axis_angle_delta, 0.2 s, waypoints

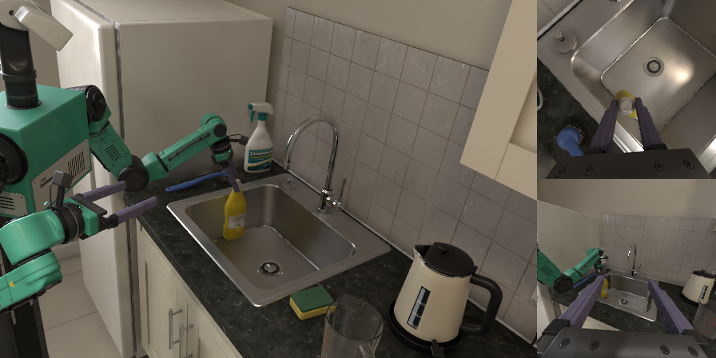R 339 -97 511, 43 90 -7, 90 -43 0, 80. L 431 489 228, 40 3 -92, 9 -100 0, 30. Camera 692 -860 1019, -10 87 -48, 98 17 10

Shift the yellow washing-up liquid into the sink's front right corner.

right position: 0.0 0.0 0.0; rotation: 0.70 -0.72 -0.01 0.1
left position: 0.2 -0.6 0.2; rotation: 0.45 -0.46 -0.77 0.7; gripper: 0.1
